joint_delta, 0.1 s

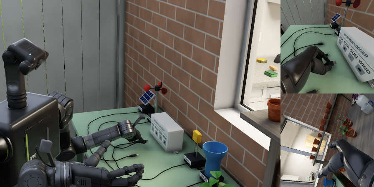R joints 39 48 -2 126 -117 55 -62, 468 -199 495, 37 92 16, 92 -33 -23, 96, tips 15 -12 123, 21 106 124, 4 106 125, -13 107 122, -28 104 102. L joints -17 24 45 107 -14 -81 112, 206 699 47, 46 45 -77, 69 -72 0, 3, tips 16 -34 125, 16 -60 126, 6 -44 66, -9 -40 58, -21 -41 53. Torso joints 362. Base. Camera 789 -973 984, -32 88 -35, 94 35 3

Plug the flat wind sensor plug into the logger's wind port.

R502500500500501501500500 L556525452478476464509497t502489497i501512496m500500497r500499499l500499498 T499 B500500500
